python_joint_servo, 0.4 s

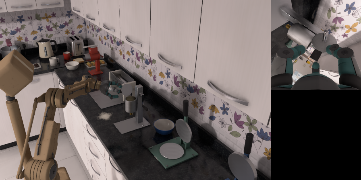R joints -51 44 108 -74 87 88, 624 399 263, 78 -56 -28, 24 -15 96, 60, tips 0 -41 120, 35 20 119, -35 20 120. Torso joints 94. Camera -10 -1034 1098, 42 78 -47, 88 -48 -1
arm.servo_j([-0.887, 0.772, 1.893, -1.287, 1.516, 1.533])
arm.gripper.move(0.060)
arm.move_thumb(0.000, -0.041, 0.120)
arm.move_index(0.035, 0.020, 0.119)
arm.move_middle(-0.035, 0.020, 0.120)
torso.move(0.094)

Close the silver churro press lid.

arm.servo_j([-0.884, 0.775, 1.895, -1.286, 1.511, 1.532])
arm.gripper.move(0.053)
arm.move_thumb(0.000, -0.035, 0.120)
arm.move_index(0.030, 0.018, 0.119)
arm.move_middle(-0.031, 0.017, 0.120)
